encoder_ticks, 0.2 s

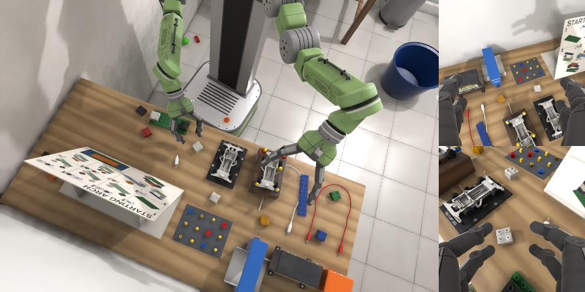R joints -29 -9 54 43 40 -56 68, 550 155 85, 40 58 -71, 83 -56 0, 50, tips 18 -33 146, 18 33 146, -18 33 147, -18 -33 147. L joints 45 15 60 50 74 -116 86, 599 512 361, 68 -12 -72, -18 -98 0, 126, tips 18 74 147, 18 -74 147, -18 -74 147, -18 74 147. Torso joints 788. Base. Camera 861 418 1088, -31 -14 -94, -52 85 5
1717,1944,2662,2532,2505,1407,2822,50,18,-33,146,18,33,146,-18,33,147,-18,-33,147,2560,2216,2727,2617,2885,730,3025,126,18,74,147,18,-74,147,-18,-74,147,-18,74,147,788,0,0,2048

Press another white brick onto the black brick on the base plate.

1716,2025,2612,2485,2577,1377,2725,49,18,-33,146,18,33,146,-18,33,147,-18,-33,147,2560,2215,2728,2618,2886,729,3025,126,18,74,147,18,-74,147,-18,-74,147,-18,74,147,788,0,0,2048
